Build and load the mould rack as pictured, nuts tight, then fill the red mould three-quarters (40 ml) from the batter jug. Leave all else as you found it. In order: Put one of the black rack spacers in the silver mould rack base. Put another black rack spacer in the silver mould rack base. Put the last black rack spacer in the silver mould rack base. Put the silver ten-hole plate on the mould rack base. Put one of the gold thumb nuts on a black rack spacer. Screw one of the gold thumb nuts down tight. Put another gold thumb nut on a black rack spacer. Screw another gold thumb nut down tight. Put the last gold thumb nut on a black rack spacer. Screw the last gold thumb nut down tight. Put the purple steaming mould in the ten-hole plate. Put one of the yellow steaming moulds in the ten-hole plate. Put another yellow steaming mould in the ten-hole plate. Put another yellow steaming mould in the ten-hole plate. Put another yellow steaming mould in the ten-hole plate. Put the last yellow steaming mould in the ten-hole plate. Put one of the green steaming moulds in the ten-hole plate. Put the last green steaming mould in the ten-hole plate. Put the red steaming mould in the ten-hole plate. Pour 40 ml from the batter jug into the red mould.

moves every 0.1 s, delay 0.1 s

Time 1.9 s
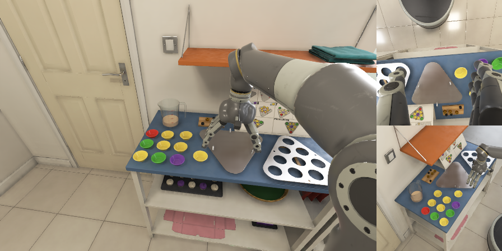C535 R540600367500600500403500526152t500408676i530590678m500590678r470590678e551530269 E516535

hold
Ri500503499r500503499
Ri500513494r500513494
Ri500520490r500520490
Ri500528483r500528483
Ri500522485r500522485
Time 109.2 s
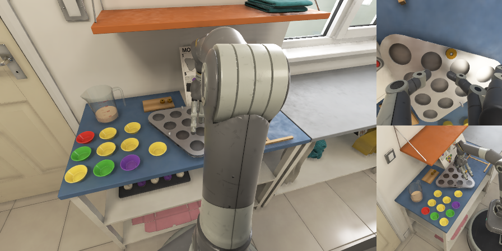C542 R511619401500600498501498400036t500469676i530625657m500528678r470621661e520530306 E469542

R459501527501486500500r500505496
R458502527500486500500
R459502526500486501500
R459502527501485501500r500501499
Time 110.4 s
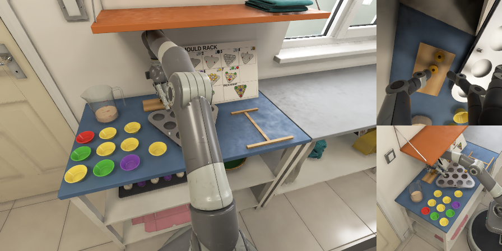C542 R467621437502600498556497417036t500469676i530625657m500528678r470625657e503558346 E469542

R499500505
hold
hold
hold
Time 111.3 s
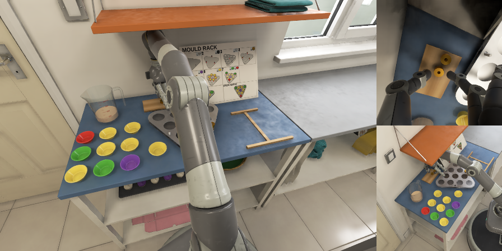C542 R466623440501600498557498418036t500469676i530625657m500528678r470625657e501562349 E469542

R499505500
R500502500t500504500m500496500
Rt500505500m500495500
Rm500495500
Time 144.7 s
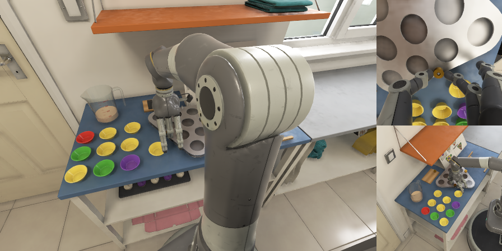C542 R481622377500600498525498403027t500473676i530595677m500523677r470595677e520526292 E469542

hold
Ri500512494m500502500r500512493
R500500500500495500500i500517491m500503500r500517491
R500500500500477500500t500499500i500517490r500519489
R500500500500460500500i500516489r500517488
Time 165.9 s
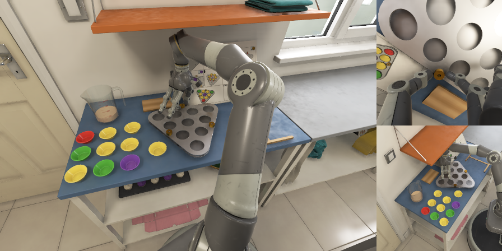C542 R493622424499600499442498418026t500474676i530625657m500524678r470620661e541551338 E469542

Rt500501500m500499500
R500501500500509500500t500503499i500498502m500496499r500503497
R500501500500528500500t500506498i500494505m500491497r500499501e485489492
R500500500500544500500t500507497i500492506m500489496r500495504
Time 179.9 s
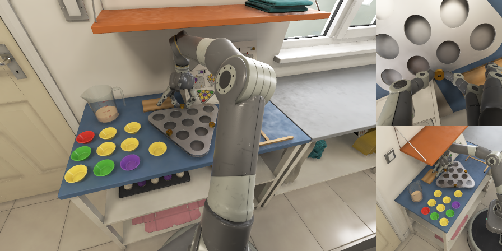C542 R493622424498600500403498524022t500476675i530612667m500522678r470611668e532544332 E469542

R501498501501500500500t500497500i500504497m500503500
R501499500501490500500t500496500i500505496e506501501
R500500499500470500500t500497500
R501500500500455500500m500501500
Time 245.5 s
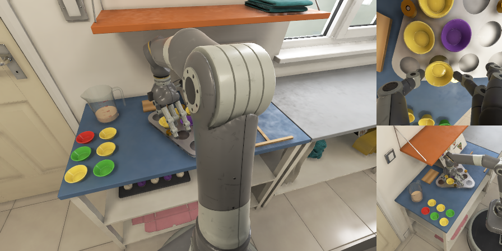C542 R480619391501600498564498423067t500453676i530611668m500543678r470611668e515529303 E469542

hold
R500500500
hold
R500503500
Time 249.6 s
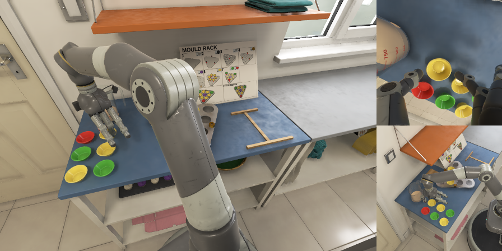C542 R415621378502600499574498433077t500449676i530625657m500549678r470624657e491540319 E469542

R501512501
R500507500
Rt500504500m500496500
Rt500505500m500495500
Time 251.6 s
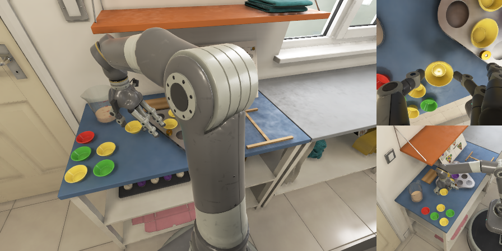C542 R449613375502600500598498478067t500453676i530612667m500543678r470611667e511528300 E469542

R550490495500480499500
R550490495499480499500
R550490496499479499500
R549491496499479499500
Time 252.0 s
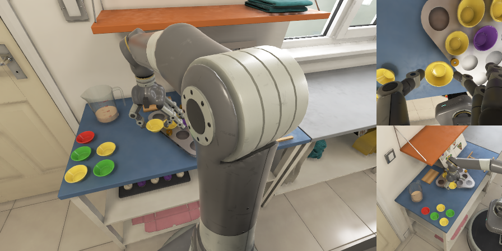C542 R474608373502600501599498514067t500453676i530611668m500543678r470611668e517525283 E469542

R549492498500479499500
R547498507500479499500
R544504517499479499500
R539511528499481499500
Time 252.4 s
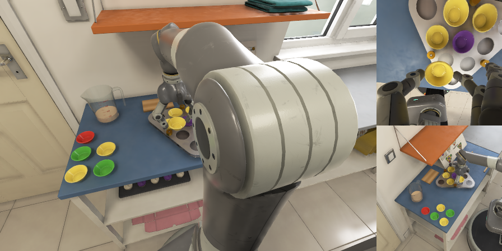C542 R493606374501600503591498541067t500453676i530611668m500543678r470611668e518524278 E469542

R533515534500482499500
R531517536500483499500
R530517537501484499500
R529516535501485500500
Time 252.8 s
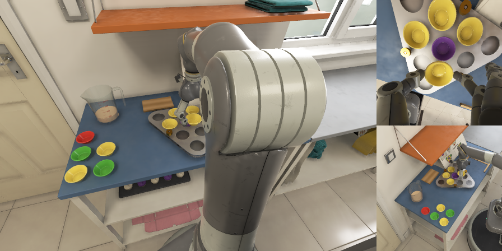C542 R510613389502600502573498568067t500453676i530611668m500543678r470611668e521526293 E469542

R526515531501486500500
R519511524501489499500e510506522
R513507516501493499500
R507503508501497500500
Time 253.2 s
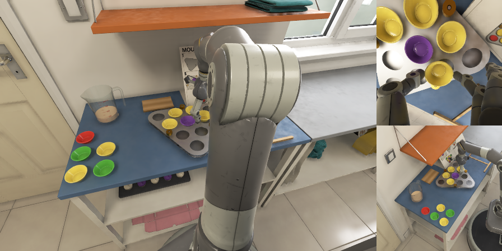C542 R520618402501600502559497581067t500453676i530611668m500543678r470611668e524529304 E469542

R501501502501499500500
hold
hold
R499505501
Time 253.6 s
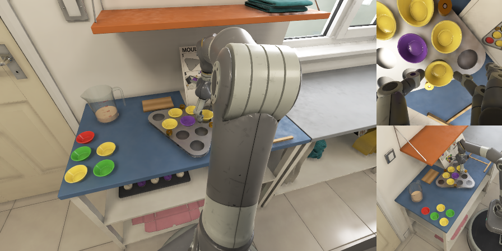C542 R521619403501600503558497582067t500453676i530611668m500543678r470611668e525529304 E469542

R498510501
R499511501
R500509500
R500505500
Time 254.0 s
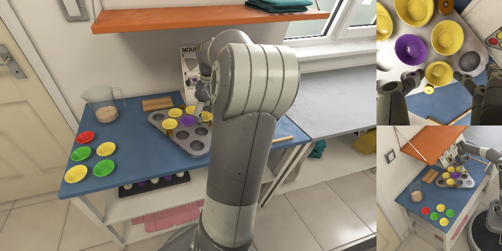C542 R521622403502600503558497582067t500453676i530611668m500543678r470611668e525530305 E469542

Rt500502500m500496500
Rt500501500m500499500
Rt500499500m500501500
Rt500497500m500502500
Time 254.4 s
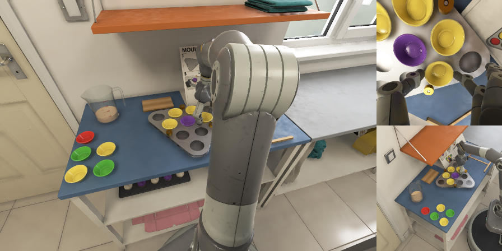C542 R521623403501600503558497582067t500454675i530611668m500544678r470611668e525530306 E469542

Rt500496500m500502500
hold
hold
Rt500496501
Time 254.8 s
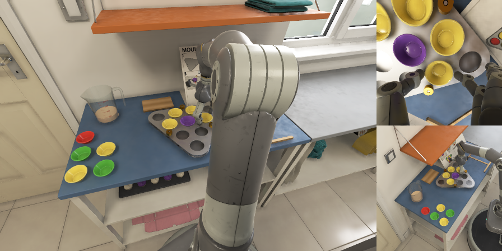C542 R521623403501600503558497582071t500452675i530611668m500546678r470611668e525530306 E469542

R499500500t500495501m500502500
R497492499500499500500t500494501
R492485496500497500500t500495501
R478486490501491500500t500499500i500506496m500502500r500506496
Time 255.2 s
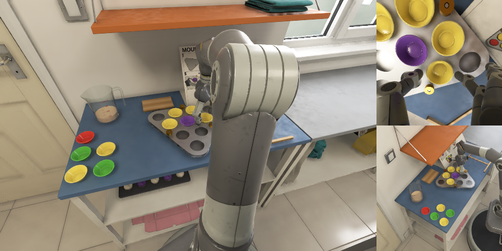C542 R519620402501600503556497583077t500447676i530611668m500548678r470611668e524529304 E469542

R464493484501484499500t500501500i500510493m500501500r500510493
R455497480500480499500i500510492r500511492
R452498478499480500500i500507494r500508494
R451498477499480500500i500504496r500504496
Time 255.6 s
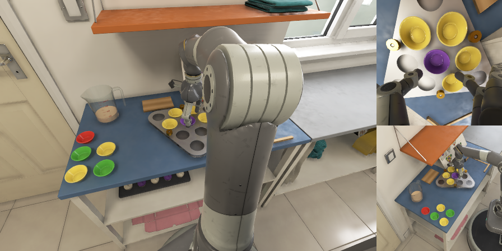C542 R501618394501600504531496595077t500448676i530619662m500549678r470622660e520527297 E469542

R450498478500479500500
R451498478500479500500r500502498
R452498478499479501500
R451499478499479501500
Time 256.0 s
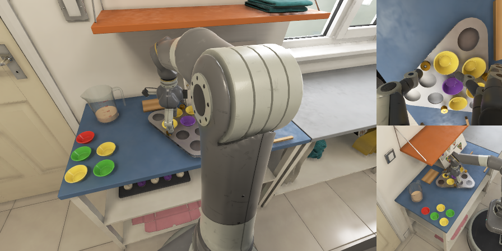C542 R482617385500600504503496600077t500448676i530619662m500549678r470624657e518526293 E469542

R451500478500479500500
R451501478500480500500
R451502478500480501500
R451503478500479501500
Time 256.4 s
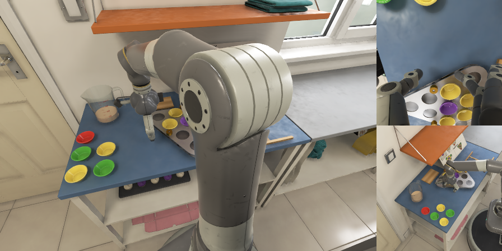C542 R458617374499600504468496595077t500448676i530619662m500549678r470624657e514526293 E469542

R451503478500479500500
R451503478500479500500
R451503478499480501500
R454503479500481501500e490506517
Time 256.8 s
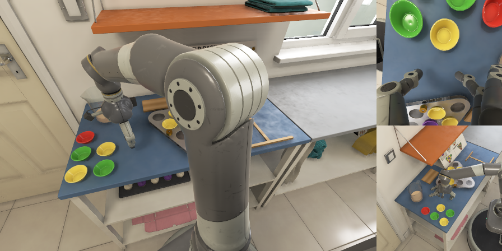C542 R439618365499600503442497582077t500448676i530619662m500549678r470624657e511527296 E469542

R458503482500482501500
R469501486500486501500
R479501490500491500500
R489500495500496500500
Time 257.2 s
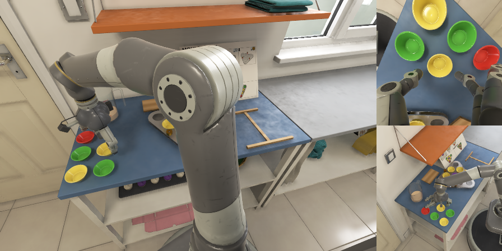C542 R423619357498600503425497566077t500448676i530619662m500549678r470624657e506530303 E469542

hold
R501500500500500501500
R501500500
hold
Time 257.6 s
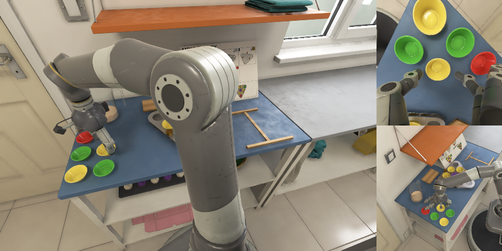C542 R421619356497600503423496564077t500448676i530619662m500549678r470624657e505530304 E469542

R500501501
R501507501
R502513500
R501515500
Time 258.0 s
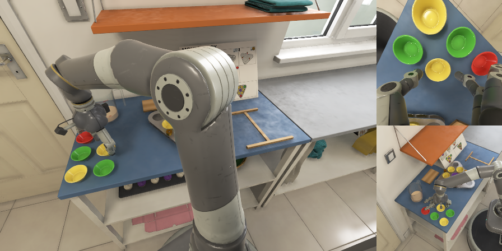C542 R421621357497600502423496564077t500448676i530619662m500549678r470624657e505530304 E469542

R500512500
R500507500
Rt500504500i500505495m500496500
Rt500510500m500495500
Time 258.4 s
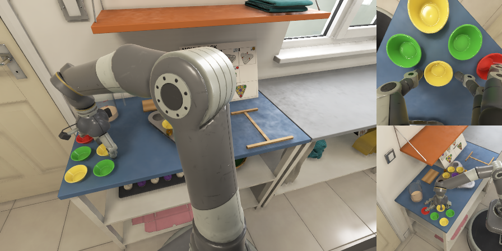C542 R421626357497600502423496564077t500448676i530619662m500549678r470624657e505531305 E469542

R500500500t500505500m500495500
Rt500505500m500495500
Rt500501500m500498500
Rt500503499i500503497m500495499r500496503
R500498500i500501499r500493506
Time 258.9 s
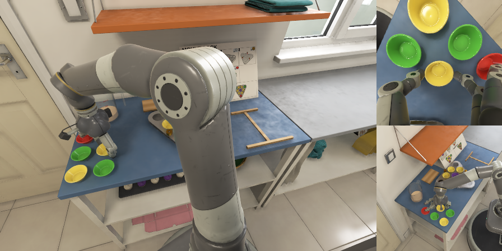C542 R421626357497600502423496564067t500454676i530619662m500544678r470624657e505531305 E469542

R501489500t500504499i500499500r500493506
R504481500500498500500r500494505
R518483502500492500500i500501499r500493505
R532491505500485500500
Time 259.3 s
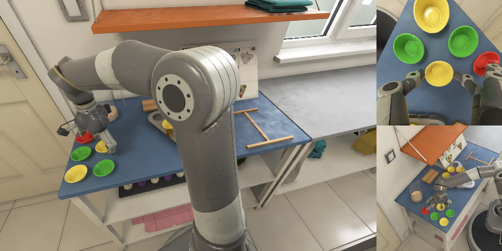C542 R423620357497600503421496561066t500454676i530613666m500544678r470617664e506530303 E469542

R543495507500480500500t500503500r500495503
R549497507500477499500
R551498507500476499500
R551498507500476499500
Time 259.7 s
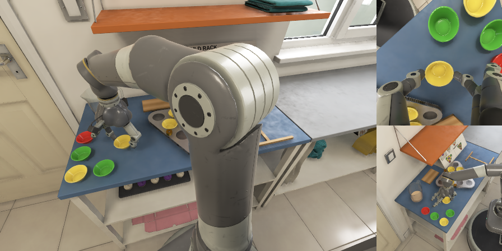C542 R442618360496600502406496534066t500454676i530613667m500544678r470611667e512527292 E469542

R551497507499476499500
R551497507499476499500
R550498508500476499500
R550498508500476499500
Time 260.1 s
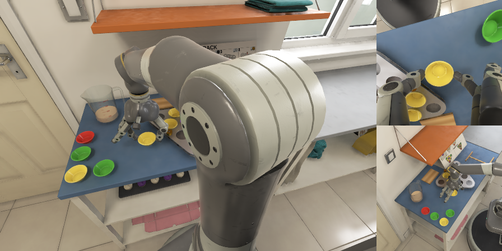C542 R465617363496600501400496497066t500454676i530613667m500544678r470610667e516525281 E469542

R550499510500477498500
R549500513500477498500
R542502519500479499500
R534505524500482499500
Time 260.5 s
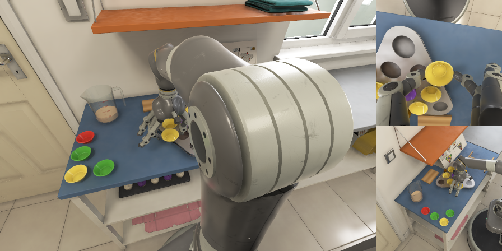C542 R488617370496600500409496459066t500454676i530613667m500544678r470610667e518525278 E469542

R524505522500486499500
R515504515500491499500
R507502508
hold
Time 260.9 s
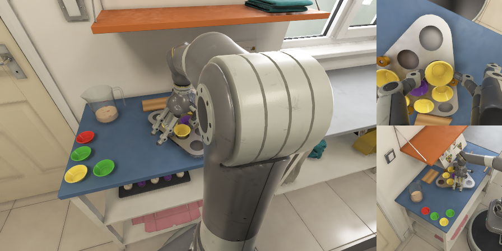C542 R495619377497600499416496446066t500454676i530613667m500544678r470610667e519525285 E469542

R500499500
hold
R500501500
R500505500
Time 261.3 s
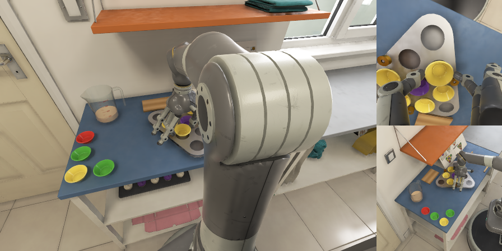C542 R495619377497600499416497446066t500454676i530613667m500544678r470610667e519525285 E469542

R500509501
R500510501
R500509500
hold
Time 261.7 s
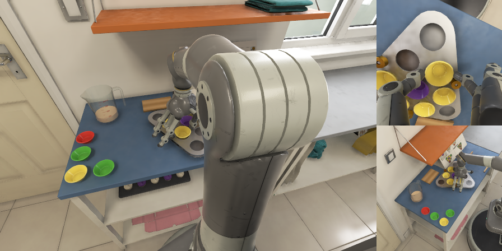C542 R496623377497600499416497446066t500455676i530613667m500544678r470610667e519525286 E469542

R500502500t500502500i500503498m500496500
Rt500501500i500501499m500499500
Rt500499500i500501500m500501500
Rt500497500m500502500
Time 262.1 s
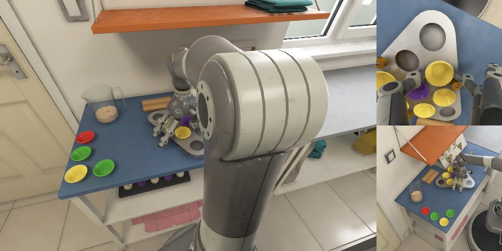C542 R496623378498600499416498446067t500455676i530613667m500545678r470610667e519525286 E469542

Rt500496500i500501499m500503500
Ri500499501m500502500
Ri500497502
Rt500496501i500498502
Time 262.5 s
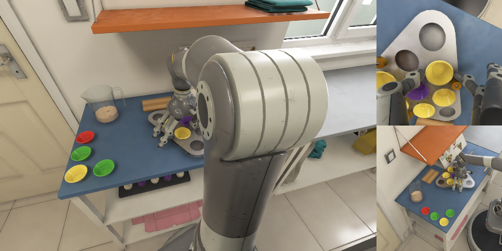C542 R495623377498600499416498446071t500453675i530612667m500547678r470610667e519525286 E469542

R500500500t500494501i500501499m500501500
R499492499
R495484497500502501500t500495500i500501500
R482484490500507500500t500499500i500506495m500501500r500506496
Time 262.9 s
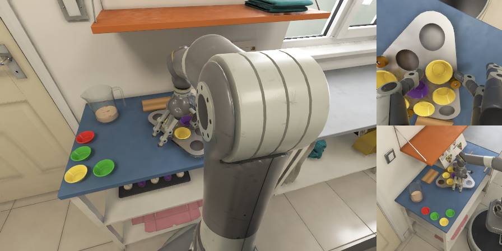C542 R495621377497600499416497446076t500449676i530612667m500548678r470610667e519525285 E469542

R469490484499513500500i500508493r500510493
R460495479499517500500t500501500i500506495r500510493
R457497477500518500500r500508494
R454499476500518501500r500505496
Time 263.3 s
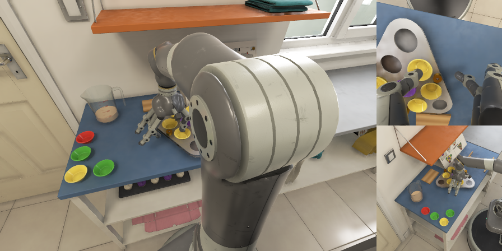C542 R479616368498600500405498468077t500448676i530616665m500548678r470621660e517525279 E469542

R454501477500518501500i500505496r500503497
R455502477500518501500i500505496
R455502477500518501500i500505496
R456502477499519501500i500505495r500501499
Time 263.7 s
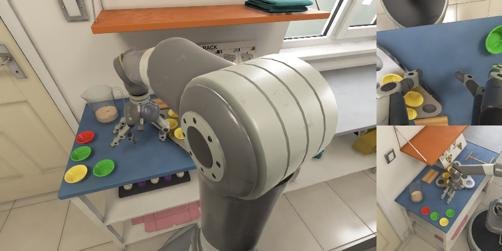C542 R461617359497600501400497493077t500448676i530620661m500548678r470624658e516525278 E469542

R456502477499519501500i500504496
R455501477500518501500i500504496
R455501476500518501500
R455502477500518501500
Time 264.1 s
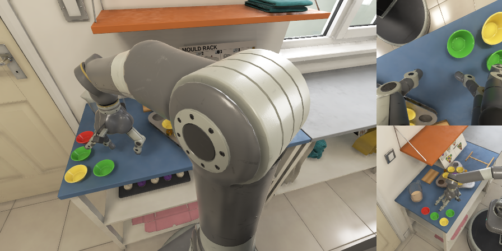C542 R439618347497600501403497525077t500448676i530621660m500548678r470624657e513525283 E469542

R455502477500518501500e492503522
R455502477500518501500
R457502477500519501500i500505496
R458502477500517501500
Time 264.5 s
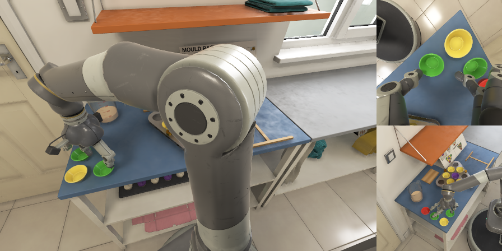C542 R419619336498600502414497551077t500448676i530622660m500548678r470624657e508527294 E469542

R462502480500515501500
R471501485500512501500i500501499
R481501490500508501500
R491500496
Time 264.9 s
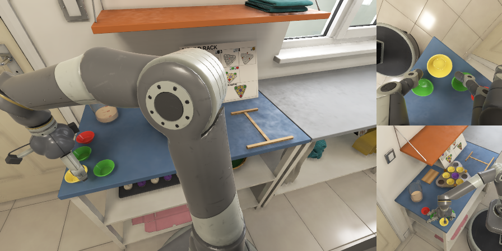C542 R406619329498600503425497566077t500448676i530625656m500548678r470624657e501530300 E469542

hold
hold
hold
R501506499
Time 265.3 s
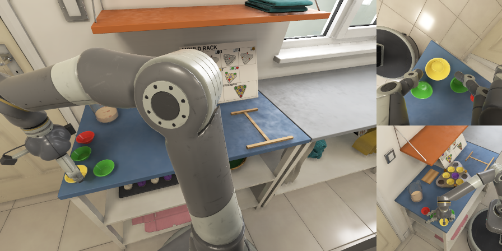C542 R405619329498600503426496567077t500448676i530625656m500548678r470624657e500530300 E469542

R502513498
R501515499
R500513500
R500507500
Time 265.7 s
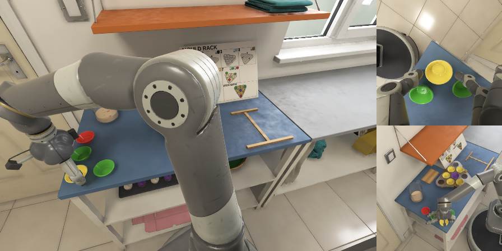C542 R406625329498600503426496567077t500448676i530625656m500548678r470624657e500531301 E469542

hold
hold
Rt500504500m500496500
Rt500510500m500495500
Rt500505500m500495500
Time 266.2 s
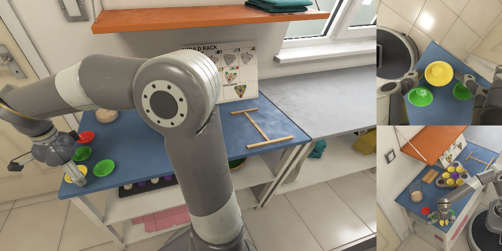C542 R406626328497600503426496567074t500450676i530625656m500547678r470624657e500531301 E469542

Rt500505500m500495500
Rt500501500i500499501m500497500
Rt500503499i500496504m500495499r500496504
R500499500i500494505r500494505
